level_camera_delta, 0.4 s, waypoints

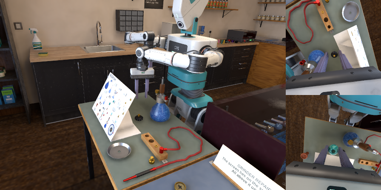R 45 418 1254, 0 100 1, 51 0 -86, 44. L 8 471 1013, 0 100 0, -98 0 -20, 44. Base. Camera 687, 1 42 91, 100 -3 0

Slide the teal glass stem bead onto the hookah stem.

R593438378499463500495 L500500500500500500500 B500500500
